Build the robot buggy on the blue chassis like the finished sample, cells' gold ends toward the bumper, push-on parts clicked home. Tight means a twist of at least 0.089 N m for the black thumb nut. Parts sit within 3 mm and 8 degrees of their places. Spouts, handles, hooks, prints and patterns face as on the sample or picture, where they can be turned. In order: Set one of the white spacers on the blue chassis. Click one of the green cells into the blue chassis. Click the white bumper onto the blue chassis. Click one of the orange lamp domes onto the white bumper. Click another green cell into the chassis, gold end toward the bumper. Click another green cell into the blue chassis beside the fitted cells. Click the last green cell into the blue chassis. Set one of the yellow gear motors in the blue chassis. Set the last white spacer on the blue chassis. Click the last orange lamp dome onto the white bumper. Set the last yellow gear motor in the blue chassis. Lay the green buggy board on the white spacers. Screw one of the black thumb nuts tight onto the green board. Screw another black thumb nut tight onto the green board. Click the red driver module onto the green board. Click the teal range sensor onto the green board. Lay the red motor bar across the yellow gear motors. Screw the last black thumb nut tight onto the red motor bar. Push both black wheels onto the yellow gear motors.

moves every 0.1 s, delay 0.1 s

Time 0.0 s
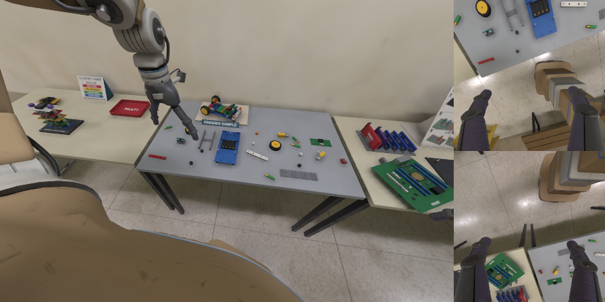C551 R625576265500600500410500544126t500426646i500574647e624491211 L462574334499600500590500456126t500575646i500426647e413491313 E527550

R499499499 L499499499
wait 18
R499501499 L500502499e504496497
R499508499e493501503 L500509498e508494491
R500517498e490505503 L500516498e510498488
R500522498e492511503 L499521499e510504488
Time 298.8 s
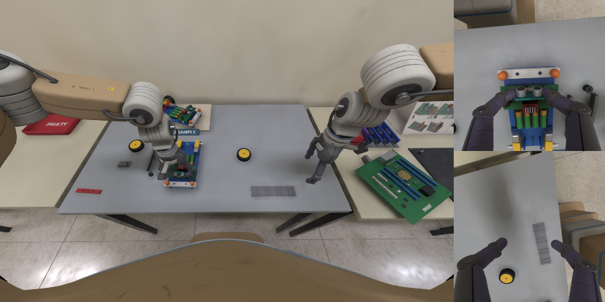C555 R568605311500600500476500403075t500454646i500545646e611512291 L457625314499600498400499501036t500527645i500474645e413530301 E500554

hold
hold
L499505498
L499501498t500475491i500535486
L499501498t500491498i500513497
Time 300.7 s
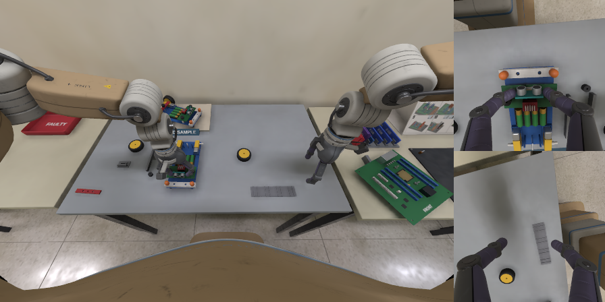C555 R568605310500600500476500403075t500454646i500545646e612512290 L457621313500600497400500501045t500531645i500470645e412528300 E500554

L499486499t500502501e502487499
L499491499t500502501i500498501
hold
Li500499500
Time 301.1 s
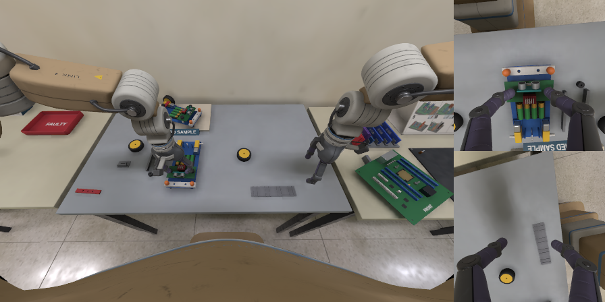C555 R568605310500600500476500403075t500454646i500545646e611512290 L457618313499600497400500501049t500534646i500467647e412524300 E500554

hold
Li500499500
Lt500506502i500494502
Lt500519503i500481503
Lt500531502i500468502
Lt500534498i500466498
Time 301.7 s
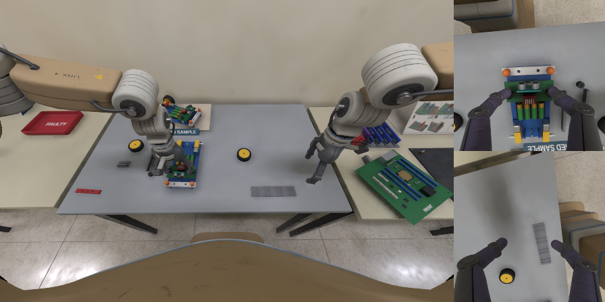C555 R568605310500600500476500403075t500454646i500545646e612512290 L457618313499600497400500501073t500546649i500456649e412524300 E500554

Li500476497
Li500488497
hold
hold
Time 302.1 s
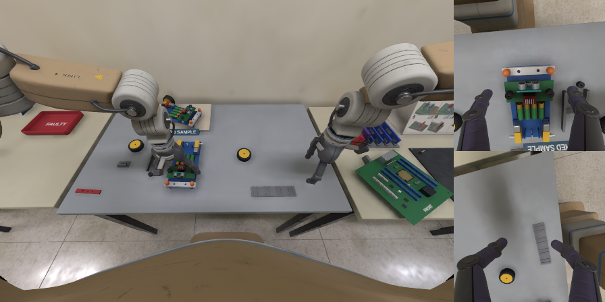C555 R568605310500600500476500403075t500454646i500545646e612512290 L457618313499600497400500501126t500574646i500427647e412524300 E500554

L496492498t500495500i500505500
L489486497500499500500t500487500i500512500e493486496
L474487496500495500500e481482491
L459492494500489500500t500490499i500510499e466489485
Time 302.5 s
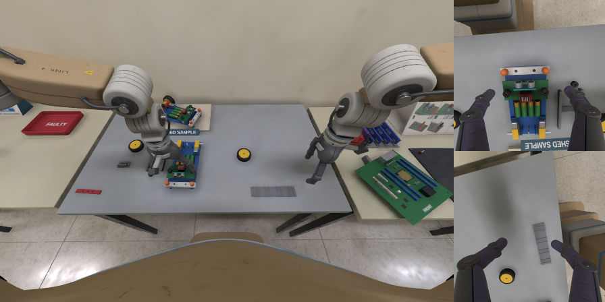C555 R568606310500600500476500403075t500454646i500545646e611512290 L453615313499600497400499500114t500566647i500435647e410522299 E500554

L450496492500481501500t500494500i500511500
L448498492500475501500t500495500i500511500
L448498493501472501500t500495500i500512500
L446499493501471501500t500494500i500511499
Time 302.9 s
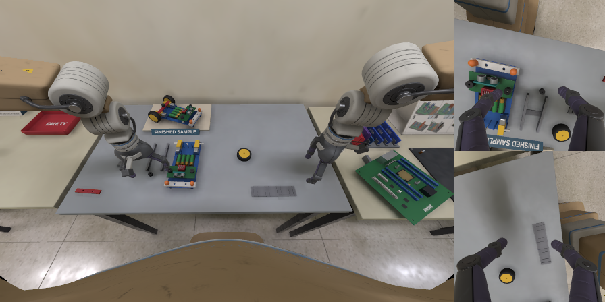C555 R568605310500600500476500403075t500454646i500545646e612512290 L432613309500600498405499469093t500557646i500447647e393519290 E500554

L447499492500471501500t500493500i500512494
L446499492500471501500t500492500i500512489e468504468
L448499493501472501500t500492499i500513485e473503468
L449500493501472501500t500492496i500511489e476505468
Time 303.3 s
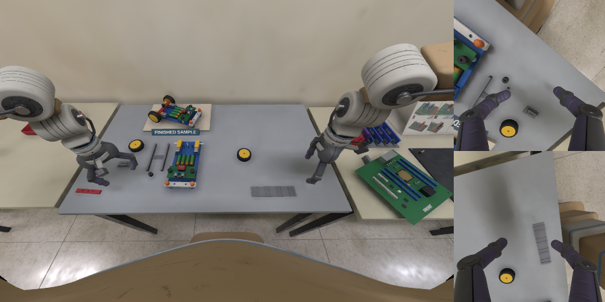C555 R568605311500600500476500403075t500454646i500545646e612512290 L406613306500600498431499427065t500547646i500465637e373522272 E500554

L447502492501471501500t500492492i500510494
L448504492501472501500t500491490i500510498
L457507493500476501500t500488488i500505500
L464508494500480501500t500490491i500505500
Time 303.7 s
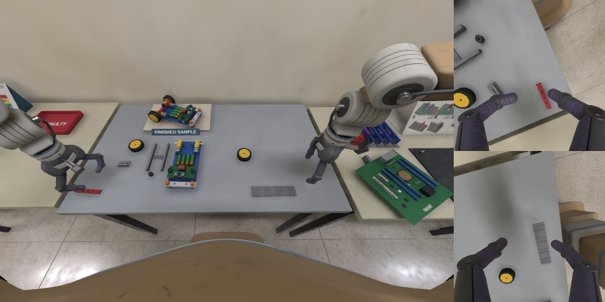C555 R568605311500600500476500403075t500454646i500545646e612512290 L384616303501600499467499406041t500534635i500477631e365526258 E500554

L472508496501484501500t500492495
L478509496501487501500t500495499
L482512497500489501500t500495500
L485514497500492501500t500494500
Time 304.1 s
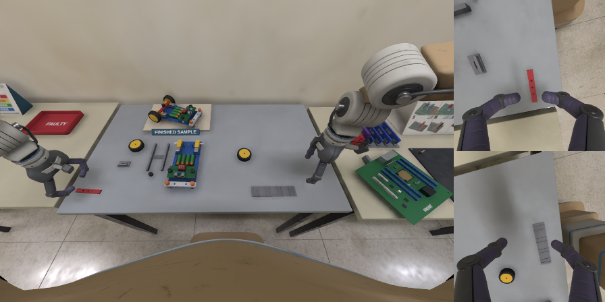C555 R568605311500600500476500403075t500454646i500545646e612512290 L373621301500600499488499401030t500526630i500479631e364529254 E500554

L488517498501494500500
L492519498501496500500
L497518498
L500515498
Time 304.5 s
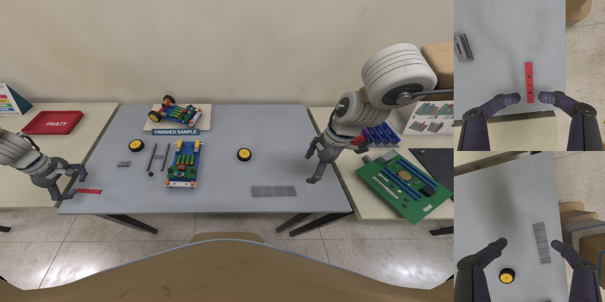C555 R568605311500600500476500403075t500454646i500545646e612512290 L369629300500600499494499400026t500521630i500479631e364531255 E500554

L501508499
L501502499
hold
hold
hold
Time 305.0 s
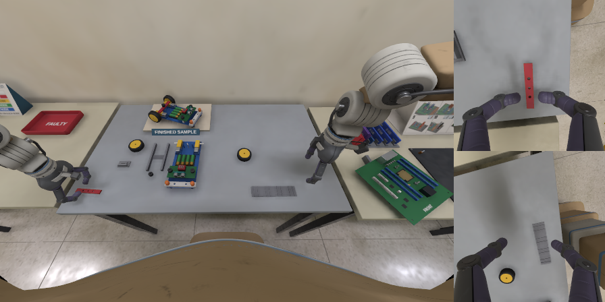C555 R568605311500600500476500403075t500454646i500545646e612512290 L369632300500600500494500400026t500521630i500479631e364533256 E500554

hold
L502498499
L503497499
hold
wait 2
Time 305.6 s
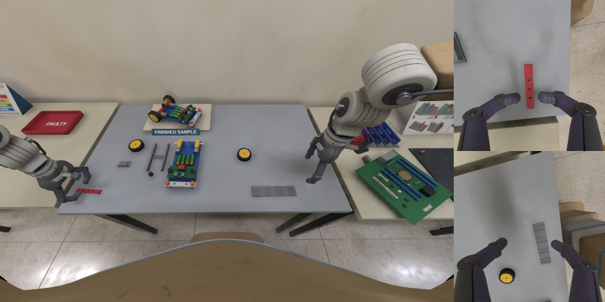C555 R568605311500600500476500403075t500454646i500545646e612512290 L369632300500600500494500400026t500521630i500479631e364532256 E500554

L500505499
L499512499500499500500
L500513498
L501511498
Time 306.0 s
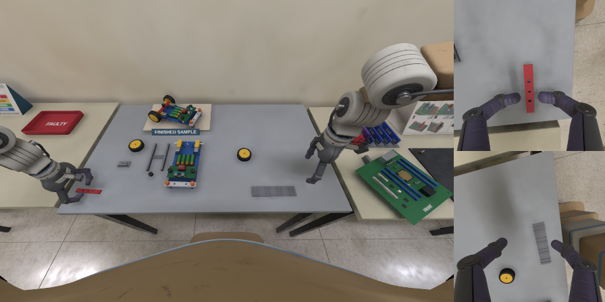C555 R568605311500600500476500403075t500454646i500545646e612512290 L369636300500600500495500400026t500521630i500479631e364534257 E500554

L501506499
hold
hold
Lt500497500i500505500
hold
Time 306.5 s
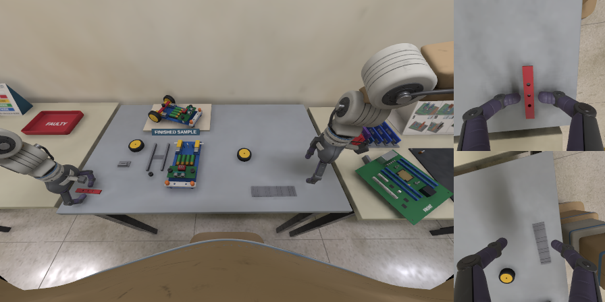C555 R568605311500600500476500403075t500454646i500545646e612512290 L369638300500600500495500400025t500521630i500479631e365535258 E500554

Li500505500
Lt500497500i500505500
Lt500497500i500505500
Lt500496500i500505500
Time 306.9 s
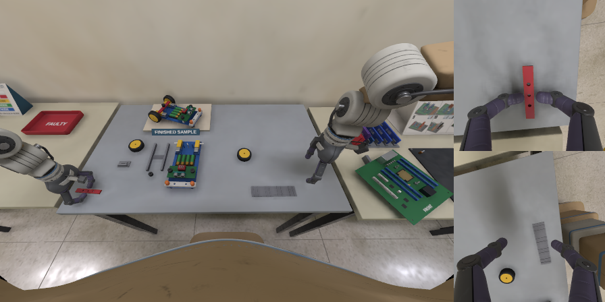C555 R568605311500600500476500403075t500454646i500545646e612512290 L369638300500600500495500400016t500517630i500485631e365535258 E500554

Lt500496500i500505500
Lt500496500i500505500
Lt500500499i500501499
L501499499t500498498i500505497
Lt500496497i500508495
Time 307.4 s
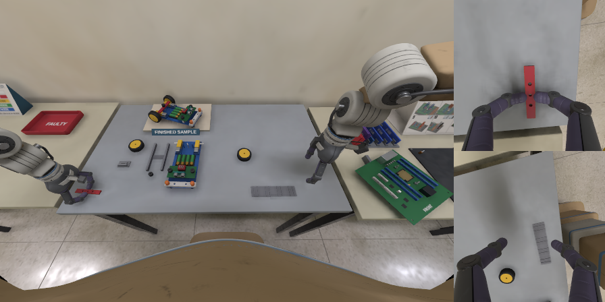C555 R568605311500600500476500403075t500454646i500545646e612512290 L369638300500600500495500400010t500515630i500489631e365535258 E500554

Lt500495497i500508495
L501499499
Lt500494497i500509495
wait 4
L503490500
L507481502500501500500
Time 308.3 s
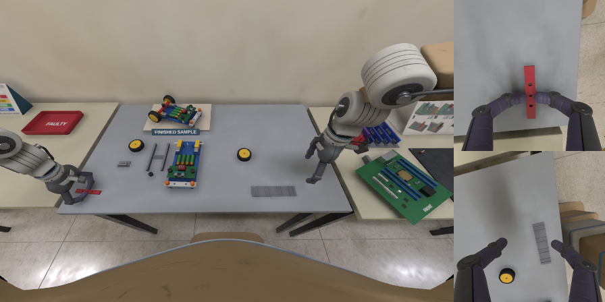C555 R568605311500600500476500403075t500454646i500545646e612512290 L369638300500600499495499400010t500515630i500489631e365535258 E500554

L520478508500508500500
L533479516500516500500
L538484519500526500500
L536490518500533500500
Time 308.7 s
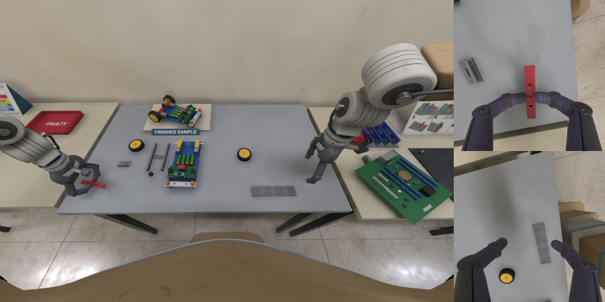C555 R568605311500600500476500403075t500454646i500545646e612512290 L379630306500600500477500403009t500515631i500489631e366532261 E500554

L534493517500537500500e516492528
L533494515500538500500
L533494515500537500500
L533494516500537500500
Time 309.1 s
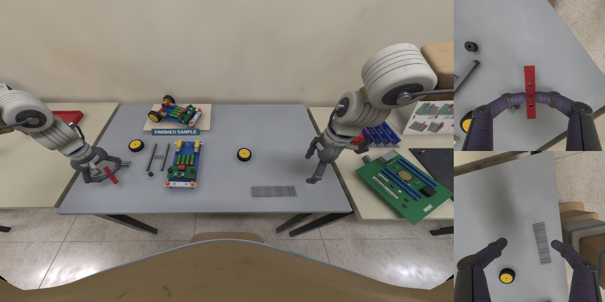C555 R568605311500600500476500403075t500454646i500545646e612512290 L393627314500600500429500430009t500515631i500489631e372529271 E500554

L533494516500538500500
L533494516500538500500
L533494516500537500500e528492525
L533494516500537500500
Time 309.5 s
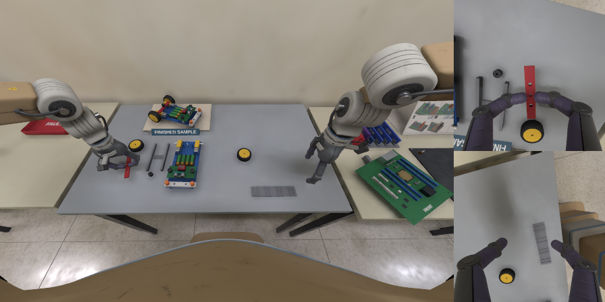C555 R568605310500600500476500403075t500454646i500545646e612512290 L409625322500600500401500487009t500515631i500489631e384526285 E500554

L533494516500538500500
L532494516500537500500
L533494516501537500500
L532495515501537500500
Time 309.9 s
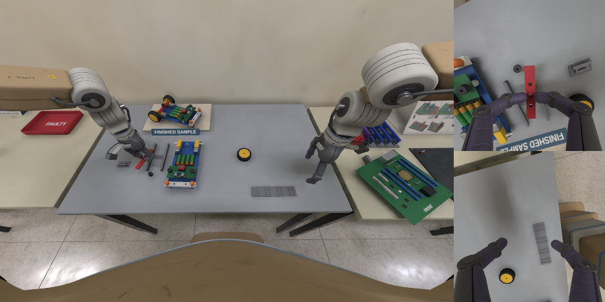C555 R568605310500600500476500403075t500454646i500545646e612512290 L423623330500600500409500542009t500515631i500489631e397523293 E500554

L532495516500538500500
L531495516500537500500
L533494516500538500500e534501512
L533494516500538500500e535506511
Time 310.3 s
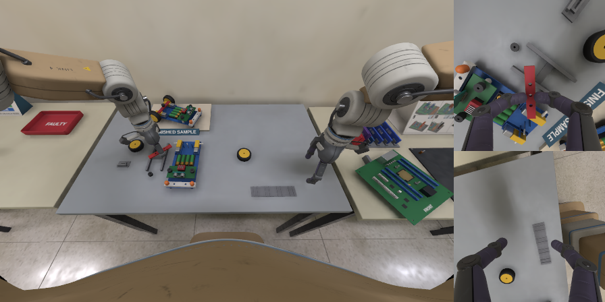C555 R568605310500600500476500403075t500454646i500545646e612512290 L436621337500600500441500581009t500515631i500489631e408522298 E500554

L535494517500538500500
L535495517501535500500e543506507
L533498516501526500500e543511504
L527501513500515500500
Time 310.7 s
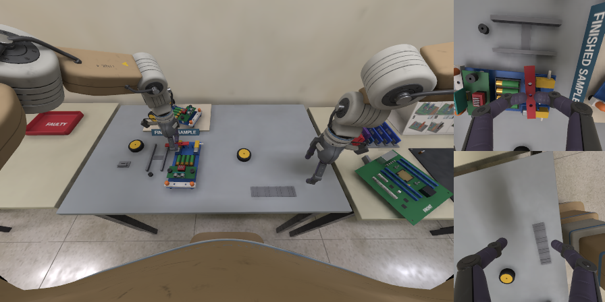C555 R568605310500600500476500403075t500454646i500545646e611512290 L451620345500600500491500600009t500515631i500489631e424524302 E500554

L519507509501507499500
L509510504501502499500
L502507500e510515500
hold
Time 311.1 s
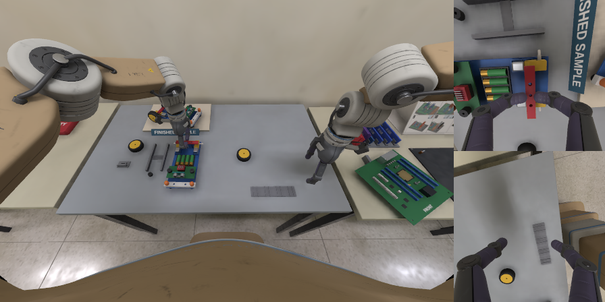C555 R568605310500600500476500403075t500454646i500545646e611512290 L458623349500600499501501600009t500515631i500489631e437529303 E500554

hold
hold
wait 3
L497499497
hold
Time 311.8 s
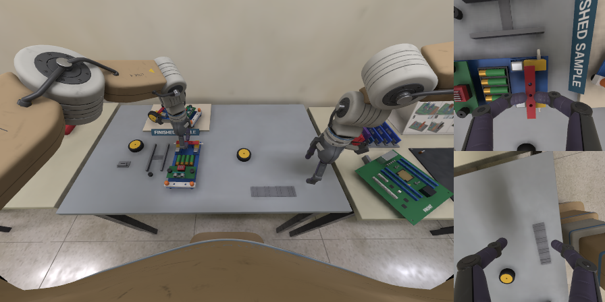C555 R568605310500600500476500403075t500454646i500545646e611512290 L458624349500600500501500600009t500515631i500489631e437531303 E500554

L498499497
hold
hold
hold
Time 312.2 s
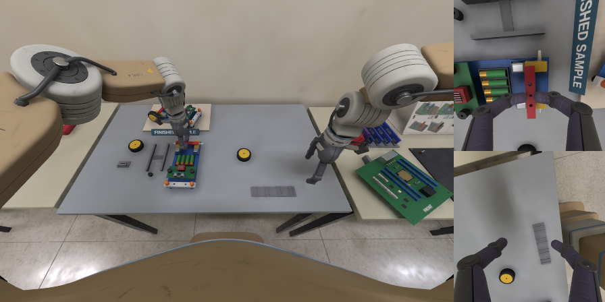C555 R568605310500600500476500403075t500454646i500545646e611512290 L458624349500600500501500600009t500515631i500489631e436531303 E500554

L498499499501500500500
L497500500
L497502500
L498503499
L499503498
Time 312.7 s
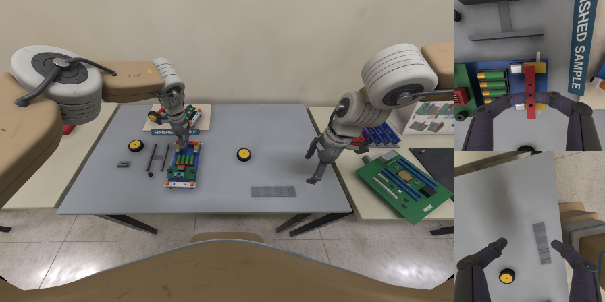C555 R568605310500600500476500403075t500454646i500545646e611512290 L457625350500600501501499600009t500515631i500489631e436532303 E500554

L499503497
L499503497501500500500
L499503498
L499503498
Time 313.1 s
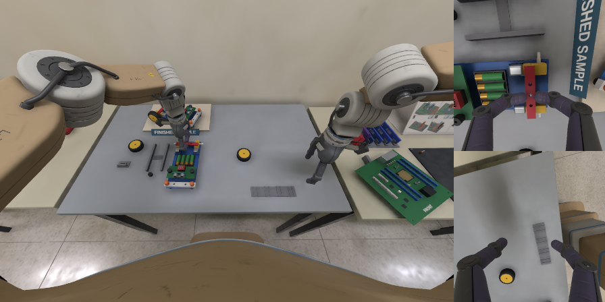C555 R568605310500600500476500403075t500454646i500545646e611512290 L457627350500600501501499600009t500515631i500489631e436533303 E500554

L499502498
hold
L499499498
L499499498
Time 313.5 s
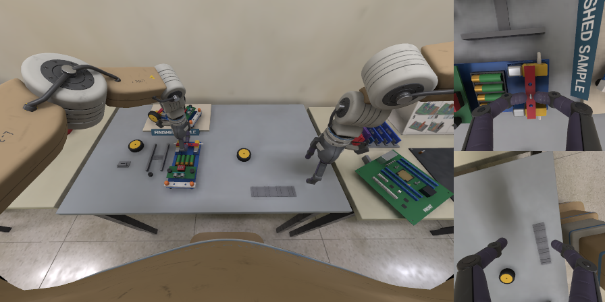C555 R568605310500600500476500403075t500454646i500545646e611512290 L457628350500600501501499600009t500515631i500489631e436534303 E500554

hold
Lt500496498i500507497
Lt500499499i500502499
Lt500501500i500499500
Lt500504500i500496500
Lt500506500i500493500
Li500492500
Lt500502500
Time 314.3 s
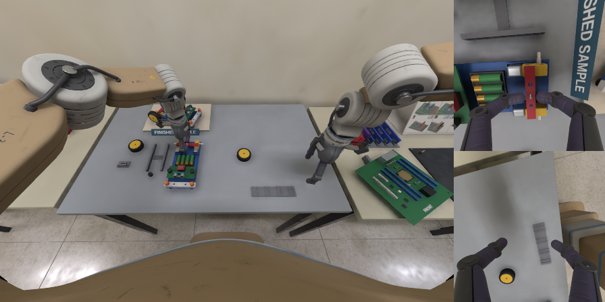C555 R568605310500600500476500403075t500454646i500545646e611512290 L457628350500600501501499600018t500520631i500485631e436534303 E500554

hold
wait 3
L499498498
L499497498
L499496498
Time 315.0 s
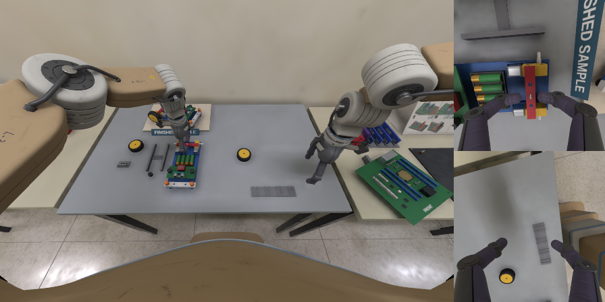C555 R568605310500600500476500403075t500454646i500545646e611512290 L457628350500600501501499600024t500521631i500480631e436534303 E500554

L499495498
L499492498
L499488498
L499484498
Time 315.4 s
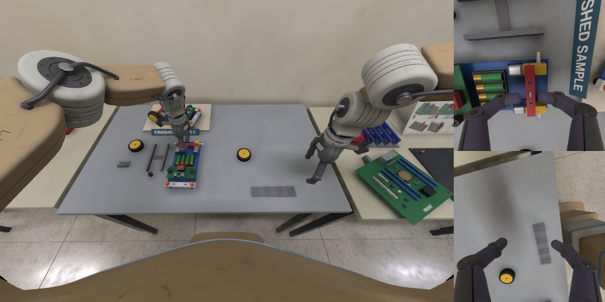C555 R568605310500600500476500403075t500454646i500545646e611512290 L457625350500600502501498600024t500521631i500480631e436532303 E500554

L498482497t500501500i500499500
L498483497
L499486498
L499492498
